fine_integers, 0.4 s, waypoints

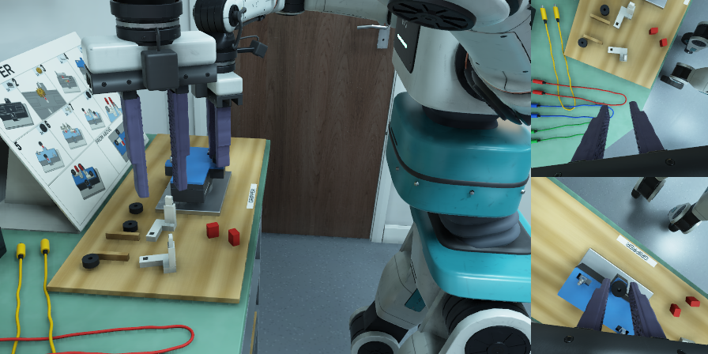R 451 -30 95, 0 0 -100, -51 86 0, 31. L 451 301 210, 0 0 -100, -84 -54 0, 34. Base. Camera 278 780 469, 9 -89 -45, -99 -11 3
45089,-2955,9516,8300,-30282,5,3137,45088,30096,20976,-27580,14983,-7,3402,0,0,0

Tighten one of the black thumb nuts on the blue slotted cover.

45097,-2962,9528,12370,-28857,-5,37,45085,30113,20975,-27554,15005,9,3402,-5,1,1
